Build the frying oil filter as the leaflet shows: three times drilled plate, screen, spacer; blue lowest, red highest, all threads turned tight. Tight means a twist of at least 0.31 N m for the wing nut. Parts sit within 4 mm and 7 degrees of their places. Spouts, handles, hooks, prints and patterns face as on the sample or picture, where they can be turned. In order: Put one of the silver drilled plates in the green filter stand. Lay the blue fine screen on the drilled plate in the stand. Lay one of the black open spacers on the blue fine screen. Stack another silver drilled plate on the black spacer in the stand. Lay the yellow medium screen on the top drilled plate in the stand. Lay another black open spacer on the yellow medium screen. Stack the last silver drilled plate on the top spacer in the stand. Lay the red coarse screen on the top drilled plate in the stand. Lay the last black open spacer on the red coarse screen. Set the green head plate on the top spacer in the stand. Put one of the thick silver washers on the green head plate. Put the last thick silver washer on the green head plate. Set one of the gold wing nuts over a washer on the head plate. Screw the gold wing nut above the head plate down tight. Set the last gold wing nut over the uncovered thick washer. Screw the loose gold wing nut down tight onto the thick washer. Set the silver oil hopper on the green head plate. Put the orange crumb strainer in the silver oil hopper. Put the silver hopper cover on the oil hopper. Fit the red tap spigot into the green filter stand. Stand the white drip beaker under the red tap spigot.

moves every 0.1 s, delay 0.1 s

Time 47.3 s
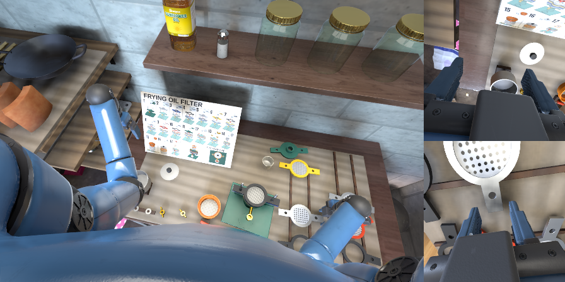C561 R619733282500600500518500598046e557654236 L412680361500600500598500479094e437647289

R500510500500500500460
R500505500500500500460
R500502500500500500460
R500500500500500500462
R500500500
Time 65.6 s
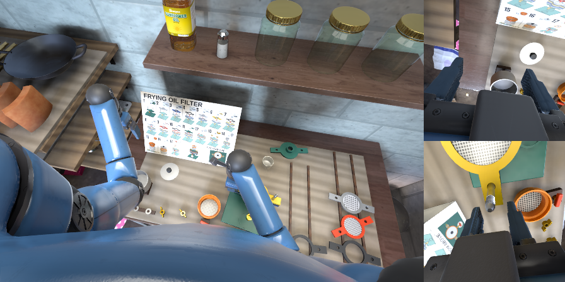C561 R519701312500600501473501404040e551653239 L412680361500600500598500479094e437647289

R498485498501483499500
R504484495502482499500
R509483493502481499500
R514483492502481498500
R516484492502481498500
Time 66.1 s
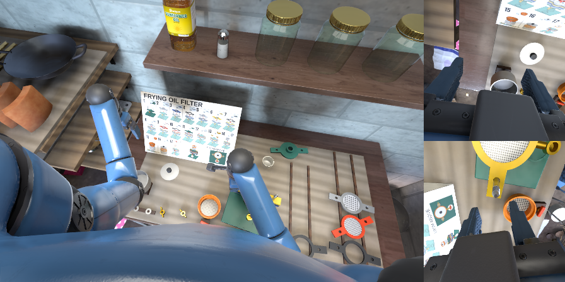C561 R522692310502600505508504400046e552654236 L412680361500600500598500479094e437647289

R518486492502481499500
R521487494502481498500
R524490494501481498500
R526492494501481498500
R528494495501481497500
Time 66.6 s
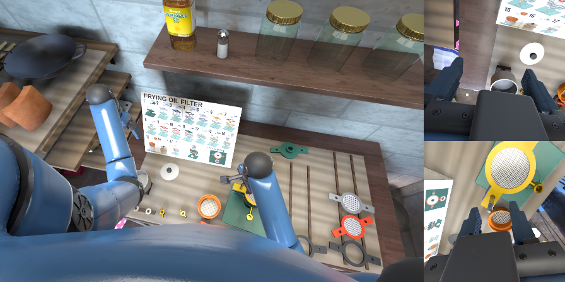C561 R534685306502600508543507410046e555654228 L412680361500600500598500479094e437647289

R529495495501481497500
R530497496501481498500
R530498496500481498500
R530499496500481497500
R531500496501481497500
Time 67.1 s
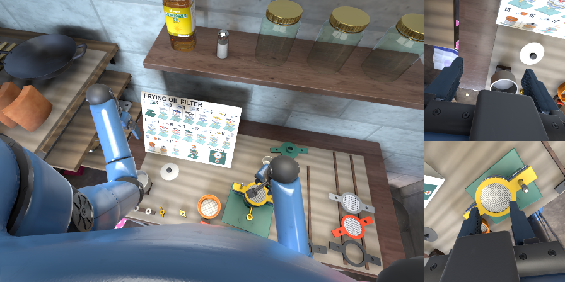C561 R551684303503599511573505432046e554653222 L412680361500600500598500479094e437647289

R531500496501481498500
R531501495500481499500
R531502495500481498500
R530503495501481498500
R530505495501481499500
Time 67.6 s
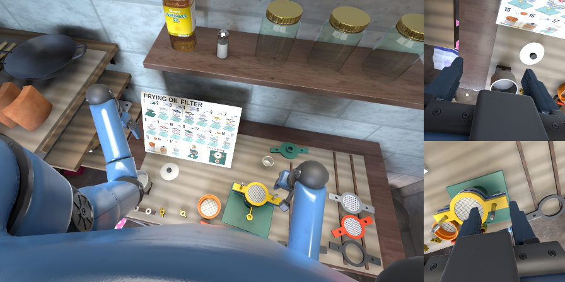C561 R568684300501599513593504462046e550652219 L412680361500600500598500479094e437647289

R530506494500481499500
R530507493500481499500
R529508493501480500500
R528509492501480500500
R528510490501481500500
